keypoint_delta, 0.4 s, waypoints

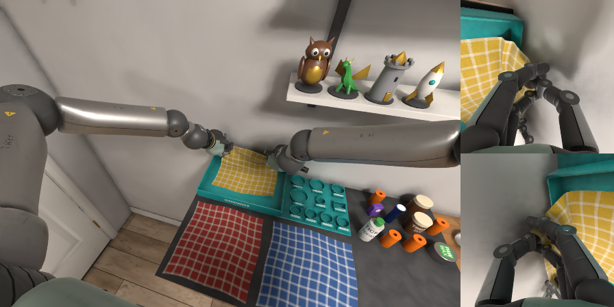R 174 544 547, 4 69 72, -38 68 -63, 0, tips 0 0 143, 23 -8 143, 0 12 150, -23 -6 143. L -17 533 603, 38 69 61, 5 -68 73, 0, tips 0 -3 142, 23 8 142, 0 -16 150, -23 8 143. Base. Camera 650, 0 69 72, 100 0 0

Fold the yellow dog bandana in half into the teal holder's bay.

R496507484495510492492513484t500511494i500499500m500482493r500501501 L492508482499512487498510485t500491495i500500500m500520492r500500499 B500500500
